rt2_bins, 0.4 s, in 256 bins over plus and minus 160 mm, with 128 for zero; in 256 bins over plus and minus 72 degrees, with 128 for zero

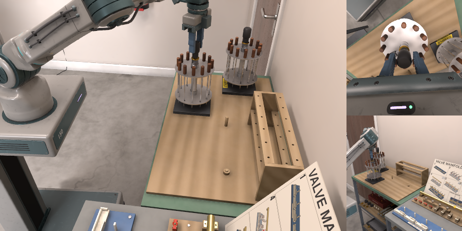R 588 215 257, 0 0 -100, 52 85 0, 39. Camera 554 -733 691, -4 79 -61, 100 5 0

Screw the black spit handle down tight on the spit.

0 128 128 128 128 128 98 188
